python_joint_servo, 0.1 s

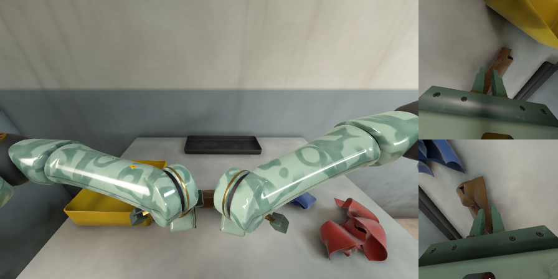R joints 123 20 -107 130 99 -99 64, 460 -59 874, 47 -3 -88, -86 20 -47, 16. L joints 111 25 -96 130 98 -109 59, 466 57 875, 47 -3 -88, 88 14 46, 16. Torso joints 190. Base. Head 0 32. Camera 226 0 1244, 85 0 -52, 0 -100 0
right.servo_j([2.145, 0.355, -1.875, 2.262, 1.734, -1.725, 1.125])
right.gripper.move(0.016)
left.servo_j([1.929, 0.438, -1.679, 2.262, 1.716, -1.900, 1.024])
left.gripper.move(0.016)
torso.move(0.190)
base.move(0.000, 0.000, 0.000)
head.move(0.000, 0.551)

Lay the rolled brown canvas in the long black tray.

right.servo_j([2.160, 0.349, -1.873, 2.288, 1.759, -1.725, 1.152])
left.servo_j([1.949, 0.427, -1.686, 2.284, 1.750, -1.908, 1.053])
head.move(-0.002, 0.551)
